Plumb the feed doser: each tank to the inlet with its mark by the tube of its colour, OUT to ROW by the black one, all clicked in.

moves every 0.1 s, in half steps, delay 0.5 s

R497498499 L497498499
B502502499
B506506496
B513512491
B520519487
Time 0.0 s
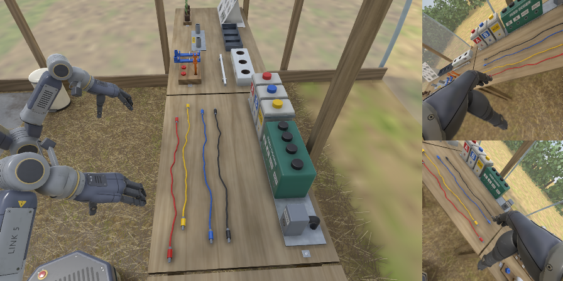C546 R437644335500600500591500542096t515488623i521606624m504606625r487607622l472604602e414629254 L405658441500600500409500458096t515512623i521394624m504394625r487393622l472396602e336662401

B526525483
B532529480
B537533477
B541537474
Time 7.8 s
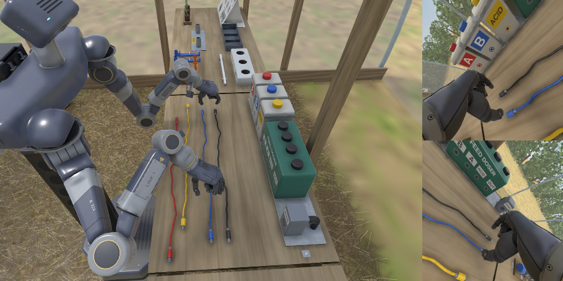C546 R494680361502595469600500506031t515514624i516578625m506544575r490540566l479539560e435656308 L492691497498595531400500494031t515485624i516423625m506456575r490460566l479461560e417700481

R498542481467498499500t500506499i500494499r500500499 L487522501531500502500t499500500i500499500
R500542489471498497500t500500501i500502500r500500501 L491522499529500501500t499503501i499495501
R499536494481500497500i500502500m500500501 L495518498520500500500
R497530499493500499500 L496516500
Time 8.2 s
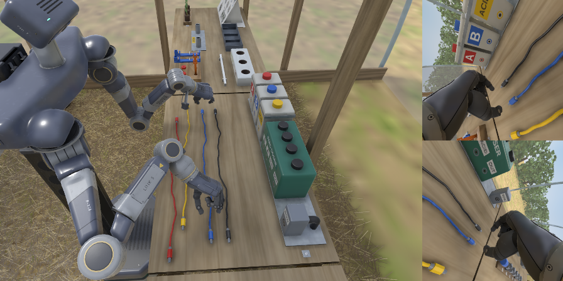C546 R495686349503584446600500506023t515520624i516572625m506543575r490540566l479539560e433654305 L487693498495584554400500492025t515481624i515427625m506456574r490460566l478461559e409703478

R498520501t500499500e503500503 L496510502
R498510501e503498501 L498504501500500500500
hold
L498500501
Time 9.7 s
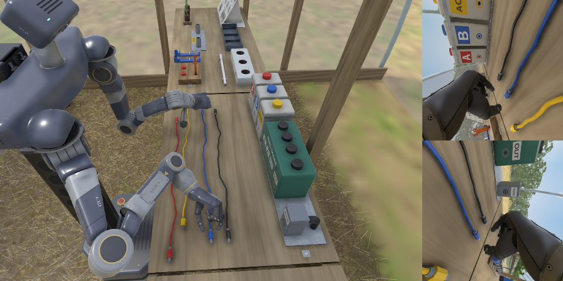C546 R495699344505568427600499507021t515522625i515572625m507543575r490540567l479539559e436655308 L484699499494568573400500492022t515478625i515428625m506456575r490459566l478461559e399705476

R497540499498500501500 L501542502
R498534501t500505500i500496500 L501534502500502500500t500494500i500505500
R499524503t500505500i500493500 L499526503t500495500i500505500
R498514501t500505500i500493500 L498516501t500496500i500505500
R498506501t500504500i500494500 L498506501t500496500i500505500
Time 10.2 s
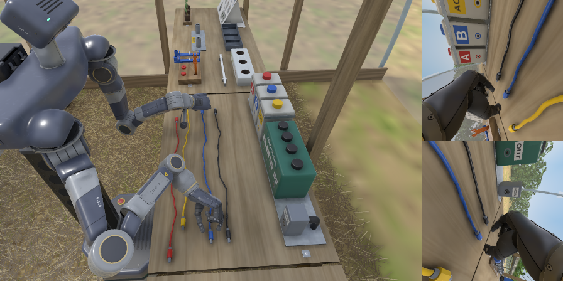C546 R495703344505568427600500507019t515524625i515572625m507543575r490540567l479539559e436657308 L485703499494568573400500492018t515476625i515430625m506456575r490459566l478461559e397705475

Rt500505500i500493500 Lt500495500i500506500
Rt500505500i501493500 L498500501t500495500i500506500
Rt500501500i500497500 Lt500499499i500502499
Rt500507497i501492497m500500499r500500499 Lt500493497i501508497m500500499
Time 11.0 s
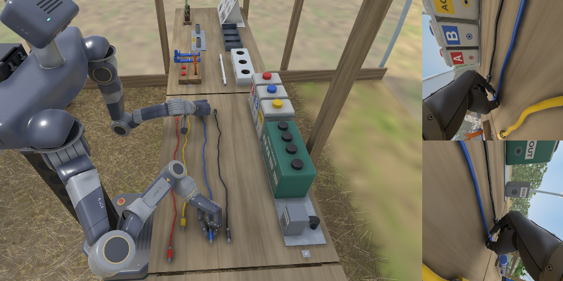C546 R495709344505568427600500507004t515533625i516561627m507543575r490540567l479539559e435659309 L485709499495568573400500493004t515467625i515439626m506456575r490459566l478461559e393705474

R503478503m500500497r500500497l501501498 L504478500m500500497l501499498
R509458507500498500500m500500497r500500497l500500498e513480501 L509460501501504497500t502486495i502514495m500500497r500500497l500500498
R514452513498486496500m500500497r500500497l500500498e510468493 L515452500501516497500t501491497i501508497m500500497r500500497l500500498
R517452519495472493500 L520452500503528497500t501493498i501507498m500500497l500500498
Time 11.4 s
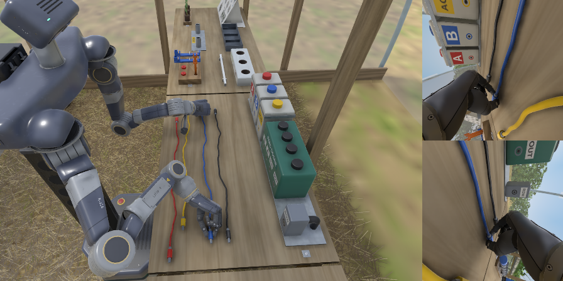C546 R495709344505568427600500507002t515534624i516559625m507544572r490540564l479539557e435659309 L485709499495568573400500493003t515466624i516440625m506456572r490459563l479461556e393705474

R520456526495466493500m500500497r500501497l500501498 L523456499505534496500m500500497r500499498l500499498
R522458532497466493500 L527458497505534496500t501490497i501509497m500500497
R527462538497464493500m500500497l500501498 L532462497502534495500t501491498i501508498m500500497r499499498l500499499
R530468544497464493500 L535466496502536495500t501492498r499499499l500499499
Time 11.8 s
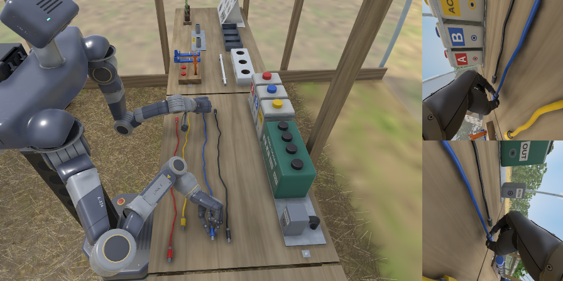C546 R498702346509567427599499511003t515534624i516559625m507544568r490540560l479540554e437655308 L488702499499568574400501499003t515466624i516440625m506456568r490460560l479460554e397705475

R531472552497466493500m500501498r500501499l500501499e512474497 L535472496502536495500t501491497i501509497
R531474556499464494500e514472503 L535474496500536496500t502489497i502511496m500499499r500499499
R531478563500464496500e518474505 L537478495499536498500t502487496i502513495r500499499
R531482567500464496500r499501499 L536482493499536498500t502485495i502514495
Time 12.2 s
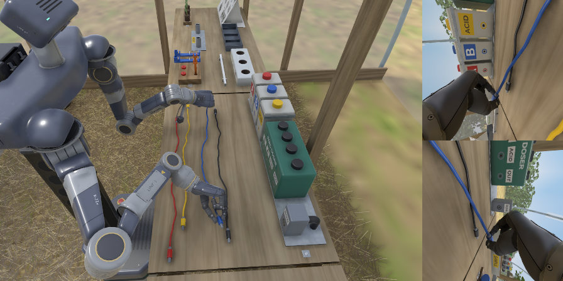C546 R504693352532564430593495537003t515534624i516559625m507544565r490541557l479541552e437648306 L495693498520565573403503524003t515466624i516440625m506456565r490459557l479459552e399705476

R529486572501464497500 L534488492499536498500t502484494i503515494
R524490577502464499500 L531490491499536498500t502483494i503516494
R520496583501464502500e532484523 L528494490500536500500
R519498585501464502500e537480530 L526500489498536501500
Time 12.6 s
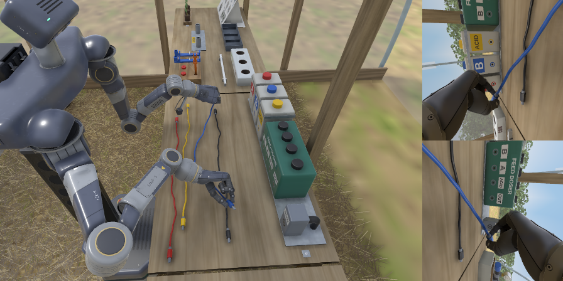C546 R512687365552561440579492560003t515534624i516559625m507545563r490541557l478542551e440642306 L504687497541564565413505550004t515466624i516440625m506455563r490458556l478459551e404704479

R517502586501466502500e538482534 L523504488499536503500t502486495i502514495
R514508588500466504500e536488533 L520508487500536504500t501488496i501512496
R514510588501464506500e536486539 L520510487500536504500t501493498i500507498r500499499
R516514587499464507500e540474544 L521514489500536504500t501492498i501508498r500499500
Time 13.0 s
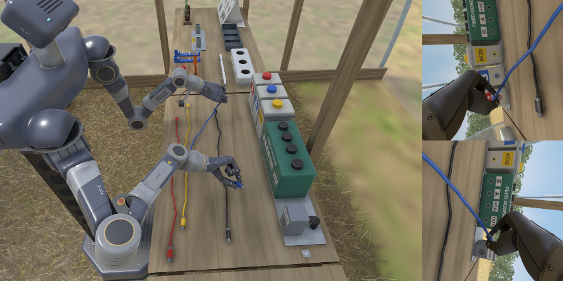C546 R519685383566561457560491580003t515534624i516559625m507545563r490542556l478542551e446639311 L512685494557564551430506571003t515465624i516440625m506455563r490457556l478459551e409702483

R518518582497464508500e541468550 L524518490500536504500t501493498i501507498e532486530
R521520578497464508500e541464554 L527520491502534506500
R522522571497466508500e538452564 L527522491502534506500t501492498i501509498
R522528562497466508500e537440576 L527526491502534506500i501508498
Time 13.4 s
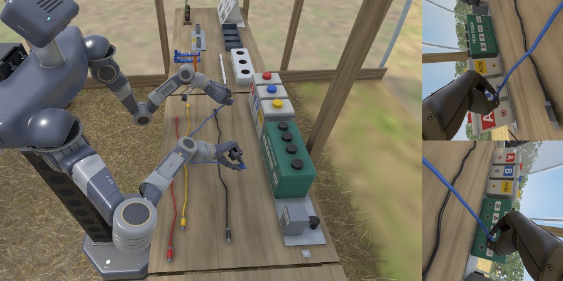C546 R523687403573564475537493593003t515534624i516559625m507545563r490542556l478542551e454636318 L518687491567566534452504588004t515466624i516440625m506455563r490457556l478459551e415700488

R524524551496470506500t503518494r500501500e530436581 L528524494502528504500
R524520540496478506500e523446579 L526520495502522504500
R521516528499488503500e517474560 L520518496501514502500
R516510517e509492537 L514512498
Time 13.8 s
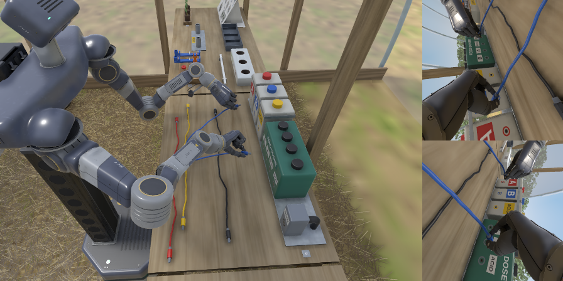C546 R528692421573568493511498599003t515534624i516559625m507545563r490542556l478542551e463627331 L524692488571568516477501597004t515466624i515440626m506455563r490457556l478459551e422696494

R506508508e506504519 L508506499
R501504502e504502514 L503502497
R500500500e501498508 L501500497
Re502504506
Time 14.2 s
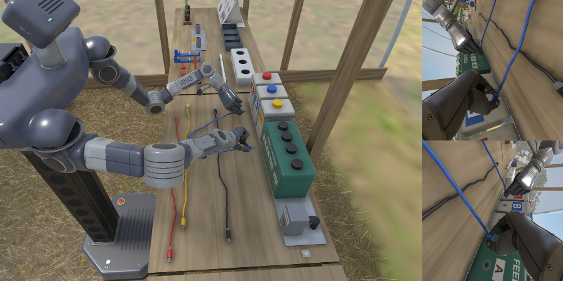C546 R534697431571570504495501600003t515534624i516559625m507545563r490543556l478542551e468617346 L530697487571570504494500600004t515466624i515440626m506455563r490457556l478459551e428691497

hold
hold
hold
hold
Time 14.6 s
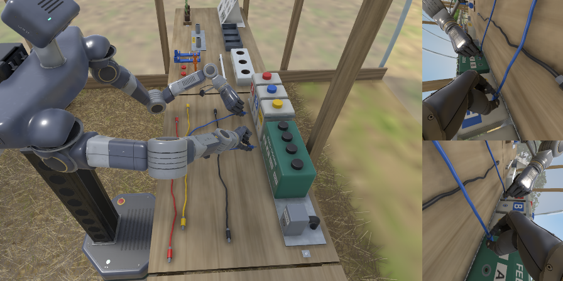C546 R535699432571570504494500600003t515534624i516559625m507545563r490543556l478542551e469617349 L532699486571570504494500600004t515466624i515440626m506455563r490457556l478459551e429691497

hold
R495500498 L498498496
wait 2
L497498499
R497498499
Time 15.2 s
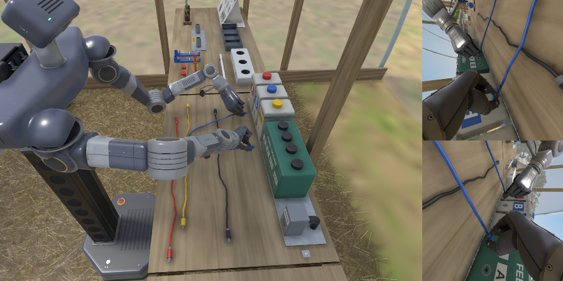C546 R535699432571570504494500600003t515534624i516559625m507545563r490543556l478542551e469617349 L532699486571570504494500600004t515466624i515440626m506455563r490457556l478459551e429691497

Lt501491497i502510496m500501501r500501500
Lt501486495i502515494
Lt501485495
Lm500499499r500499500
hold
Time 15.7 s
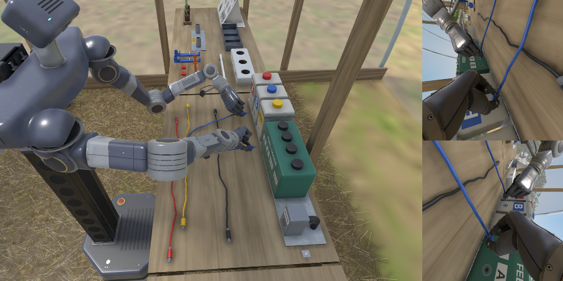C546 R535699432571570504494500600003t515534624i516559625m507545563r490543556l478542551e469618348 L532699486571570504494500600004t515466624i515440626m506455563r490457556l478459551e429691497

hold
R509498501501500502500 L511498500502500504500
R522498501499500503500 L522496499501502506500
R525498502499502503500 L523496499500502504500
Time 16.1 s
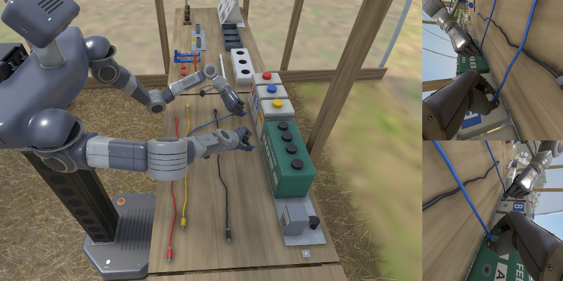C546 R535699432571570504494500600003t515534624i516559625m507545563r490543556l478542551e469617348 L532699486571570504494500600003t515466624i516440625m506455563r490457556l478459551e429691497

R519498503 L518496501500502504500
R513496501 L511496500
R506496499 L507496497
R506496498 L506498498500500500500
R504498498 L506498499
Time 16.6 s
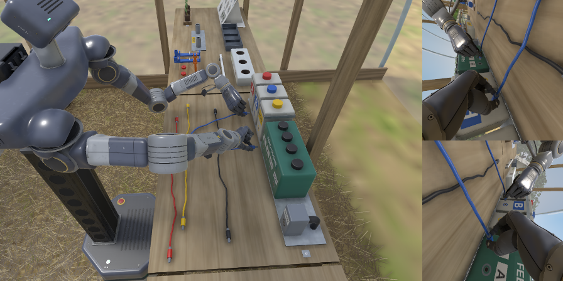C546 R538699433570571503494501600003t515534624i516559625m507545563r490543556l478542551e470613355 L535699486569572504495500600003t515466624i516440625m506455563r490457556l478459551e433688498

R506500499 L506498499
R506500499 L506498499
R506498498 L504498500
R506498498 L504498500
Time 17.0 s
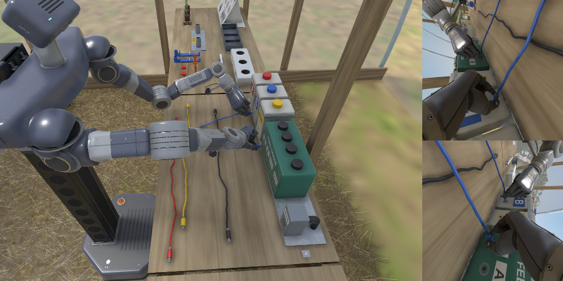C546 R541698433570572503495500600003t515534624i516559625m507545563r490543556l478542551e470612359 L538698486568573503495500600003t515466624i516440625m506455563r490457556l478459551e436686499

R503498497500500500500
hold
Lt502481493i503518493r500500499
Lt503478492i504521492
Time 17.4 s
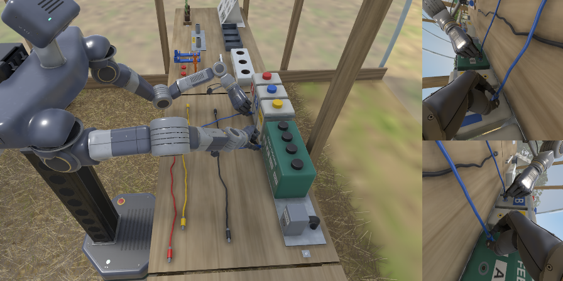C546 R543699433570572503495500600003t515534624i516559625m507545563r490543556l478542551e470611361 L540698486568573503496500600003t515466624i516440625m506455563r490457556l478459551e437684499

Rt502522492i503481493 Lt503473489i505525489
R505500496t504531486i506471486 L502500499t503471487i505528487
R507500495t504533485i506470485 L504500498t502478492i503522491l500499499
R513498494t504533484i507468484 L509498501t502478491
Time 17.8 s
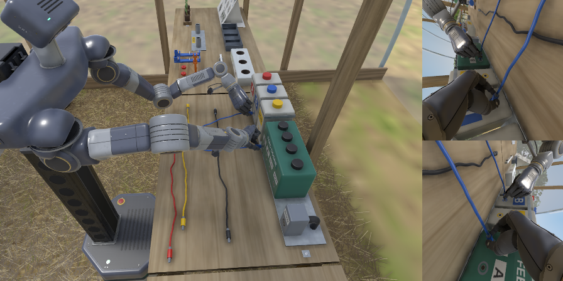C546 R543698433569572503495500600003t516534624i516559625m507545563r490543556l478542551e470611361 L540698487568573503496500600003t515466624i516440625m506455563r490457556l478459551e437684499

R521498493 L513500501t502474489i503526488
R523498492 L514502498t502471487i500528486
R519500489 L514502496t503468485i500531483
R519500489t501531485 L513500499i504531484
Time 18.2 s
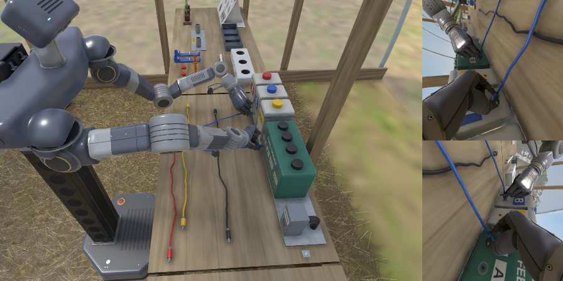C546 R544698433569572504495500600002t516535624i516559625m507545563r490543556l478542551e470611362 L541698487568573503496500600002t516465624i516441625m506455563r490457556l478459551e438684499

hold
hold
hold
R510500493t499516494i503483493 L504500500t502483494i502516494
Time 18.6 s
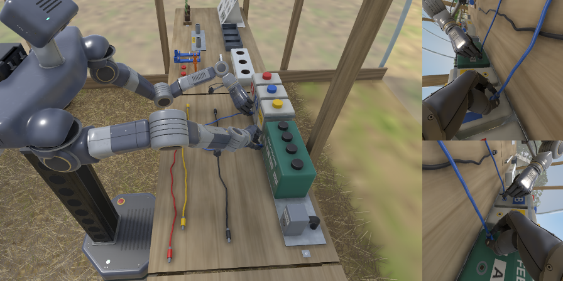C546 R545698433569572504494500600001t518536624i516559626m507545563r490543556l478542551e470611365 L542698487568574503496500600002t515465624i517441625m506455563r490457556l478458550e439682499

R501500497500502496500t500501500i500499500 L498498501500500496500t499500500i501500500
R497502497501500491500t500499500i500501500 L496500500501502491500t500501500i500499500
R491504495501496487500t500498500i499503500 L493500499501502487500t500503500i500498500
R482506495502494484500t500497500i500503500 L484502498501504482500t500503500i499498500
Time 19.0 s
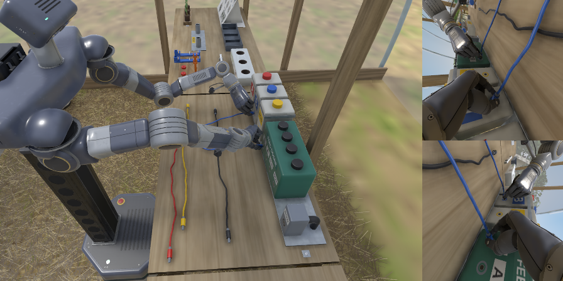C546 R545698433569572504494500600001t518536624i516559626m507545563r490543556l478542551e470611365 L542698487567574503496500600002t516465624i516441625m506455563r490457556l478458550e440682499

R474504496501492482500 L475502498499506478500
R472502497501492482500 L475502498500506480500
R479500496502494484500 L479502496501504482500t500501500m500499503r500501502l500501501
R490500498502498490500t499499500m500498503r500499502l500499503 Lt499501500m500502507r500502506l501502505
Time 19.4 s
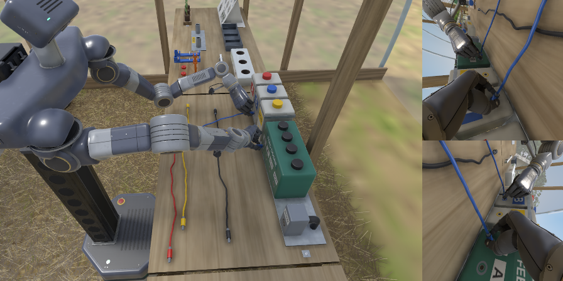C546 R545698433572569505494500600004t519534624i515561626m507545563r490543556l478542551e471616357 L542698487571571502497500600005t516467624i517439626m506455563r490457556l478458550e437685498

R496500500t498499500m500498505r500498506 Lm500503506r500502505l501502507
Rt497499500m499499508r500499505l501498506 Li499500500m500501506r500501507l501502505
Rl500499503 L498500501m500499504r500501505l500500503
Rt498504500i500494499m500501506r500499505l501499505 Lt500496500i500505500m500499505r500501504l500501503
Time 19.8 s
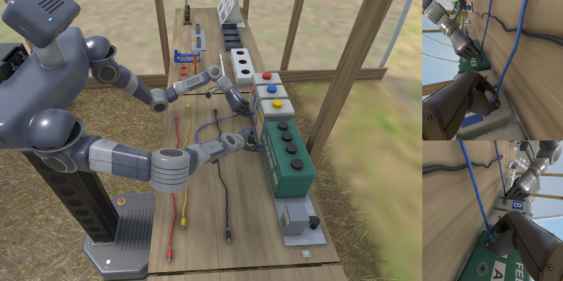C546 R541699433580560509488500599008t518531624i515564626m507545563r490543556l478542551e468632342 L538699486580560500500499600008t516469624i516437626m506455563r490457556l478458550e429691496

R499498503i500493499 L496498502499502498500t500495500i501506500
R498498505500498500500t499504500 L499498503t500495500i501506500
Rt500504500i501496500 Lt500496500i501506500
R498498501t500499500i500496500 Lt500496500i500503500
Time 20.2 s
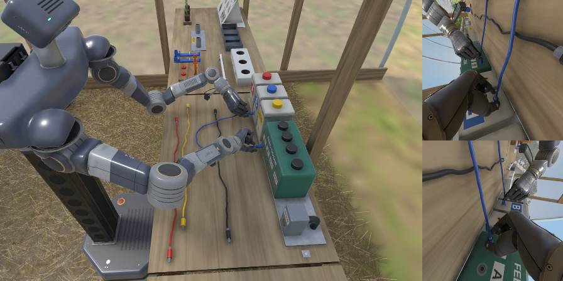C546 R540699433581557510488500599008t516530624i515564626m506543569r490541561l478540556e468634341 L538699486582558500501499600008t515470624i515437626m506457570r490459563l479460557e429691496

Lt500495500i500501499
Rt500505499i500497499 Lt500492497i501511496m500500499
Rt501511497i501494497m500500498r500500498l500500498 Lt502483493i504520492m500500497r500500497l501499498
Rt501512497m500500497r500500497 Lt503475488i506529487
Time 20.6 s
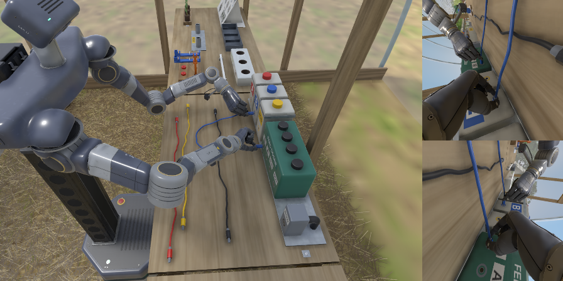C546 R540699434581557511487500599002t515534624i516558625m507544574r490540566l479539559e468634342 L538699487582557499502500600001t515465624i516442626m506456574r490460566l479461559e429691496

Rt500511497i501492497l501500497 Lt502478491i503524489m500500497l501500497
Rt501511497i502490497m500500497r500500497 Lt501477490i500525488m500500497r500500497l500500498
R499498498t501512496m500500497r500500497l501501498 L500498500t503479492i503523490m500500497l500500498
R505498496m500500497l500500498 L504498498t504477490i505525488m500500497r500500497l500500498
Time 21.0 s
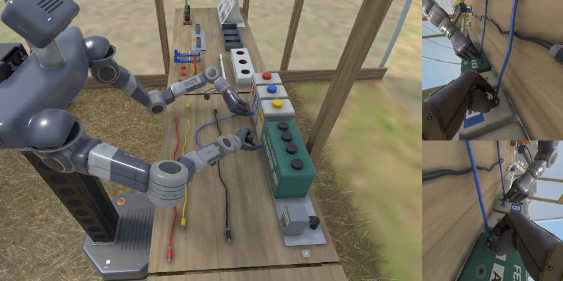C546 R540699434581557511487500599001t515534625i516555625m507544574r490540566l479539559e468634342 L538699487582557499502500600000t515463625i516443626m506456574r490460566l479461559e429691496

R510498493i501489496m500500497r500500497l500500498 L508496499t504475489i505527487m500500497r500500497l500499498
R514498492t500513496i501488496m500500497l500500498 L513496499m500500497l500499498
R522498491t500515495i502485494m500500497r500501497l500501498 L518496501m500500497r499499498l500499498
R528500490t500518494i503483493m500500497l500501498 L523498503m500500497r499499498l500499498
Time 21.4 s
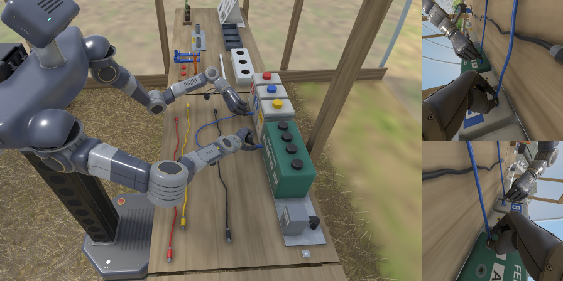C546 R540699434581557511487500599000t516536624i516555625m507544570r490540562l479539556e468633342 L538699487582557499502500600000t514462624i516445626m507456570r491460562l479461556e429691496

R532500488t500519493i503482492m500500497l500501498 L526498504499500498500
R538500486i504481492m500501498r500501499 L530498504
R540502487t500520492i504480491r500502499 L533500505m500499499r500499499l500499499
R538506488t499521491i504479490 L535500507
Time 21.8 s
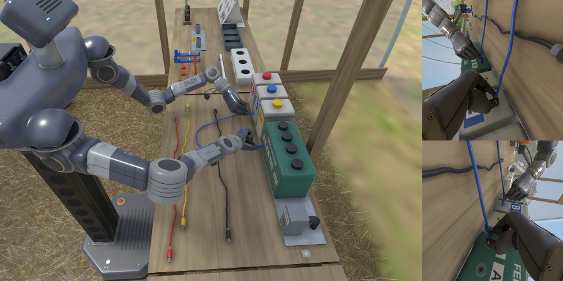C546 R541699433581558511486500599000t517537624i516555625m507544566r490540559l479540554e469631343 L538699487582557499502500600000t515462624i516445626m507456566r491460559l479460553e430690496

R539504485t499522491i504478490 L534504507
R541506484t499520492i504479491 L532504508t501476490r500498499
Rt498521491i503478490
R537506484 L529504507
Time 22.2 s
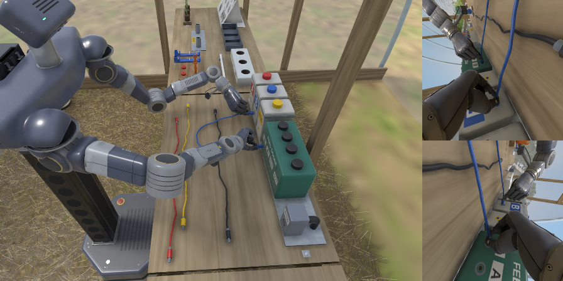C546 R543698433581558512485499599000t518538624i516555625m507545563r490541557l478541552e469629346 L539698487581558497503501600000t516462624i517445626m507456564r490459557l478459552e432689497

R528506488t498515494i503483493m500500501 L520506507
R517506493t497510497i501489496m500499502r500500501l500500501 L511506504
R505506496t497509497m500499503r500499502l501500502 L503506501
R493506499 L496506500
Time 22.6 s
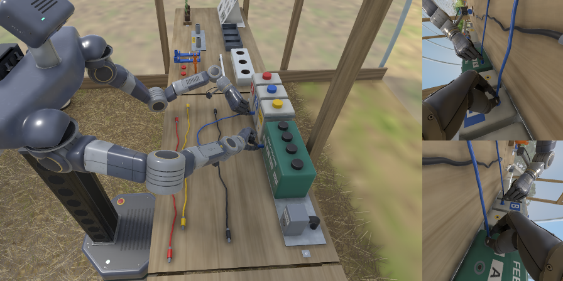C546 R543698433580558513485499599000t520538624i517556625m507545563r490543557l478541551e470628347 L540698487582558497503501600000t517462624i517445626m507455563r490458556l478458551e433688497

R491504499t498512496i502487495r500499502 L493506499
R491502499t499513496i502486495 L493504499
Rt500514495i503485494 L493502499
Rt500515494i503484494
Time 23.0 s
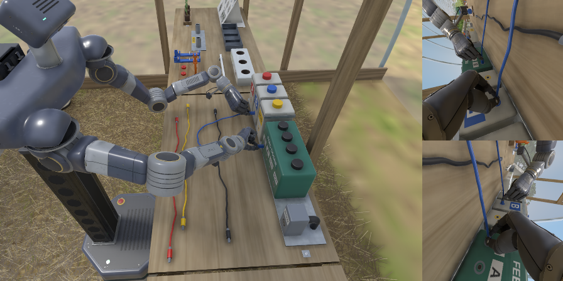C546 R543698433581558512486499599000t519538624i517556625m507545565r490542557l478541552e469630344 L539698486582557498503500600000t517462624i516445626m507455563r490457556l478458551e431690497

Rt500517494i503483493r499501499
R492500501t500517493i503481492m500500499
hold
Rt500510496i502489496m500500501r500500501l500499501 L491500499t501485494i503517493m500500502r500501502l501501501
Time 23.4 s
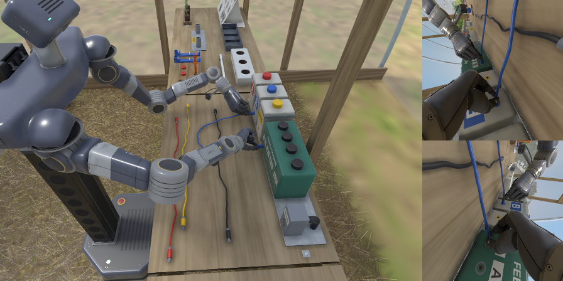C546 R542698433581557511487500599000t517538624i516556625m507544566r490541559l479541553e469632342 L539698486582557498502500600000t516462624i516445626m507455563r490457556l478458551e430691496

R487496501t499495499i500504499m499501504r500498503l500499502 L489498500t500503499i500498498m500501504r500502506l501502505
R485492500t499485500i499515500m499500504r500499503l501497504 L487492499t500515500i499485499m500501509r500501506
R482486499t499483500i499517500 L482486499t500517500i499483499m500501505r500502508
R483476492502504499500t500487501m500500502r500500502l501499503 L480476500500496500500i499484501r500501505l500500502
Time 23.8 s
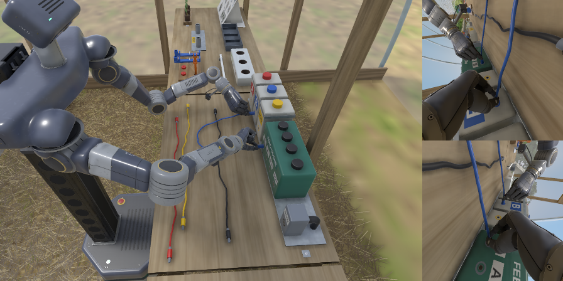C546 R542698433581557510487500599000t516538624i516556625m507544566r490542559l479541553e468632342 L539699486582557498502500600000t515462624i516445626m507455563r490457556l478458551e430691496

R480470489504510498500t500495500i500505500m500500502r500500502 L481468497501490502500t500506501i500494501m500500502r500501503l500500502
R481472486507518497500m500500502r500500502 L483470496499480503500m500500504r500500501
R482476484510526493500i500499500m500500502r500500502l500500501 L483474496496472502500i500501500r500500501l500500502
R483478477511532491500m500500502r500500502 L481476497496468502500t500499500
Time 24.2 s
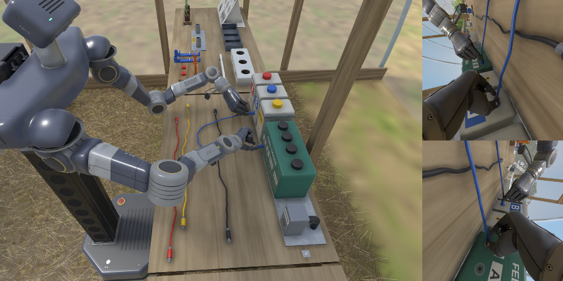C546 R540697433581557511487500599015t515526624i516567625m506544570r490541562l479538557e468632341 L537697487582557498502500600013t515473624i515434625m507456570r490459562l479460556e429691496

R483476470511534491500l500501501 L480476500499466503500l500501501
R482478462509534492500 L478478501499464503500
R479480457508536492500m500499501 L477480503496464502500
R479484450508536492500 L476482504496464502500l501500501
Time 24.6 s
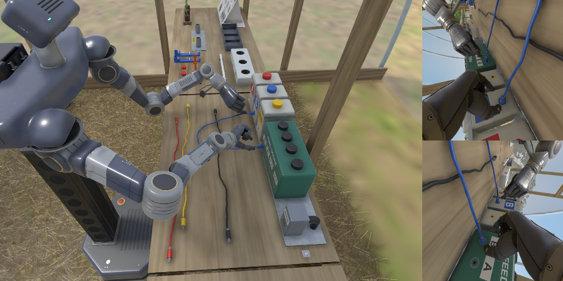C546 R536691430583555503500495600022t515521624i516573625m506544572r490541564l479538559e463643333 L533691487581558509488501599023t515479625i515428626m507456573r490460566l478460558e425694494

R478486444506536493500 L474484505499464503500
R476488434505536496500 L472488506499464503500
R474492430503534497500 L471492508497464503500
R474496424502536499500 L471494508496464502500
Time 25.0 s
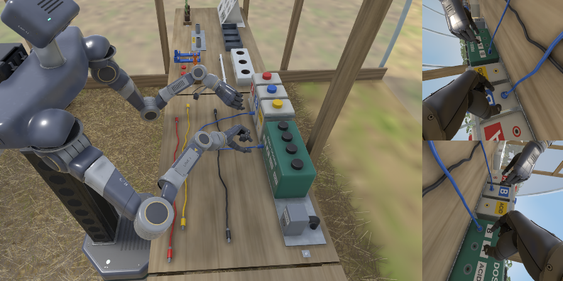C546 R532686421585551484525487596022t515521624i515572625m506544573r490541566l479539559e455662331 L529687488575560529462503592022t515478625i515428625m507456574r490460566l478461559e421697490

R474500420501536502500e471520488 L470498511498464501500
R474502415502536504500e471514484 L468504512497464503500
R475506411502536506500e471516484 L466506512497464503500
R475510411501536508500e470516485 L467508514499464503500
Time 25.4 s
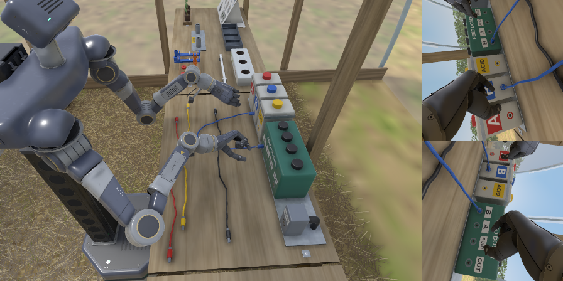C546 R527684406580549464549482585021t515521624i515572625m506543574r490541566l479539560e447672329 L522684490563562547438503578022t515478625i515428625m507456574r490460566l479461560e418700485

R475512413501534508500e470514487 L469512513499464503500
R476514414502534510500e473510488 L471516513497464503500
R479518415503534512500 L471518513497466503500
R481520421504534514500 L473520514499466503500
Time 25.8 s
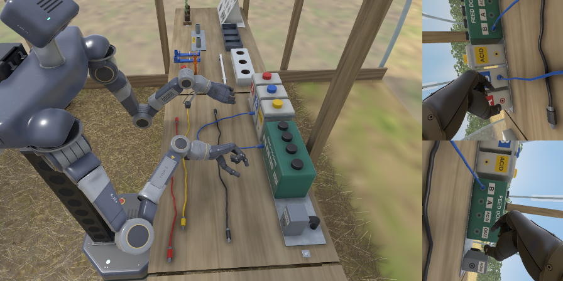C546 R522684386566551445571482568021t515521624i515572625m506543574r490541566l479539560e440676326 L515685493547564561419504559022t515478625i515428625m507456574r490460566l479461560e414701482

R482522427506534515500 L477524512499466503500
R486522436508534514500 L481524511498466501500
R488522446508532514500 L482524510498468501500
R491522458507530512500e509500507 L486524508497470503500
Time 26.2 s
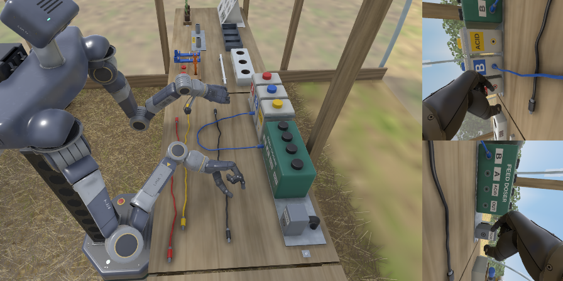C546 R516688367546557432587486547021t515521624i515572625m506543574r490541566l479539560e433679323 L508688496528566570406503535022t515478625i515428625m507456574r490460566l479461560e412702479

R494520470507526510500 L492520506497474503500
R497516482503518507500 L494518502498482501500
R496514491502510504500 L494516502500492500500
R497508497 L496510502
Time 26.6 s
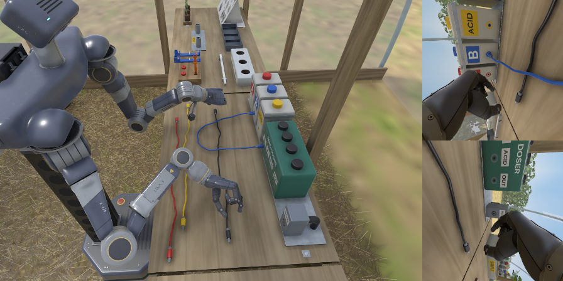C546 R512694352521565427597495523021t515521624i515572625m506543574r490541566l479539560e431682324 L503694499509567573401502510022t515478625i515428625m507456574r490460566l479461560e412703477

R497504499 L498504501500498500500
hold
hold
hold
